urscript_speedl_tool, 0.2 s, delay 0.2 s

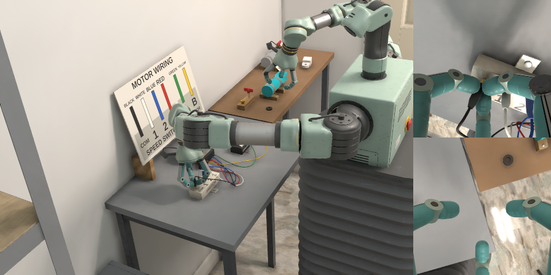R 202 886 1833, -23 94 25, 96 17 24, 60, tips 0 -37 139, 33 19 140, -33 19 139. L -131 1035 1404, 8 96 -27, -27 28 92, 6, tips 0 9 131, 11 -5 132, -11 -5 132. Base. Camera 1076, -5 52 85, 100 9 0

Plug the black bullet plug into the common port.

speedl(in_tool([0.002, 0.001, 0.001, 0.00, 0.00, 0.00]), a=5) # right
rq_move(148) # right
set_thumb([0.000, 0.000, 0.000]) # right
set_index([0.000, 0.000, 0.000]) # right
set_middle([0.000, 0.000, 0.000]) # right
speedl(in_tool([-0.001, 0.002, -0.001, 0.00, 0.00, 0.00]), a=5) # left
rq_move(255) # left
set_thumb([0.000, 0.000, 0.000]) # left
set_index([0.000, 0.000, 0.000]) # left
set_middle([0.000, 0.000, 0.000]) # left
set_base([0.000, 0.000, 0.00])
